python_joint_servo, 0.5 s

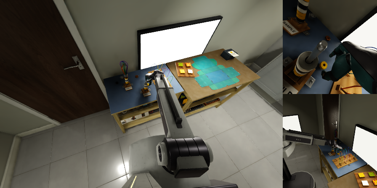R joints 2 73 117 25 -43 -40, 712 46 51, -2 2 -100, 91 41 -1, 30, tips 16 14 122, 15 82 123, 7 36 87, -9 31 78, -18 32 70. Torso joints 705. Base. Camera 24 166 892, 55 -4 -84, -8 -100 0
arm.servo_j([0.033, 1.275, 0.117, 0.434, -0.743, -0.694])
arm.gripper.move(0.030)
arm.move_thumb(0.016, 0.014, 0.122)
arm.move_index(0.015, 0.082, 0.123)
arm.move_middle(0.007, 0.036, 0.087)
arm.move_ring(-0.009, 0.031, 0.078)
arm.move_little(-0.018, 0.032, 0.070)
torso.move(0.705)
base.move(0.000, 0.000, 0.000)

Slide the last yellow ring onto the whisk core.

arm.servo_j([0.029, 1.253, 0.122, 0.436, -0.710, -0.717])
arm.move_middle(0.007, 0.037, 0.087)
